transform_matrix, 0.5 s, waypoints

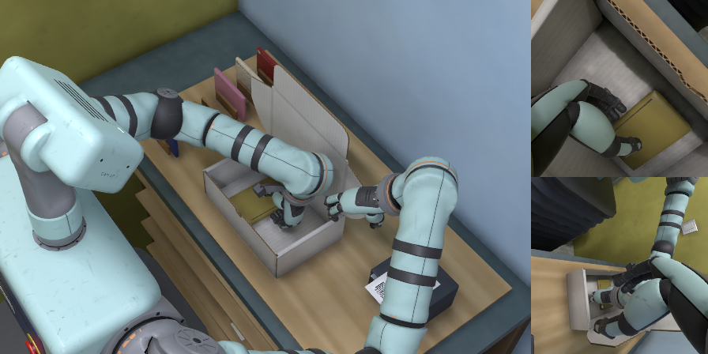R 447 -111 251, 20 19 -96, -62 78 3, 51, tips 13 8 105, 18 72 106, 3 71 105. L 439 107 47, -2 81 -59, -4 59 81, 38, tips 13 -13 104, 18 -65 105, 3 -63 105. Base. Camera -113 -625 1334, 36 49 -79, 81 -58 1
right matrix: -0.756 -0.624 0.197 0.447 -0.594 0.781 0.191 -0.111 -0.273 0.027 -0.962 0.251; gripper: 0.051; thumb: 0.013 0.008 0.105; index: 0.018 0.072 0.106; middle: 0.003 0.071 0.105
left matrix: -0.999 -0.036 -0.020 0.439 -0.037 0.588 0.808 0.107 -0.018 0.808 -0.589 0.047; gripper: 0.038; thumb: 0.013 -0.013 0.104; index: 0.018 -0.065 0.105; middle: 0.003 -0.063 0.105
base: 0.000 0.000 0.000

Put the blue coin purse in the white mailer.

right matrix: -0.757 -0.624 0.197 0.447 -0.595 0.781 0.189 -0.111 -0.272 0.026 -0.962 0.251; gripper: 0.052; thumb: 0.013 0.007 0.105; middle: 0.003 0.072 0.105
left matrix: -0.935 -0.321 -0.149 0.435 -0.323 0.601 0.731 0.126 -0.145 0.732 -0.666 0.111; gripper: 0.039; thumb: 0.013 -0.014 0.105; index: 0.017 -0.065 0.105; middle: 0.003 -0.065 0.105
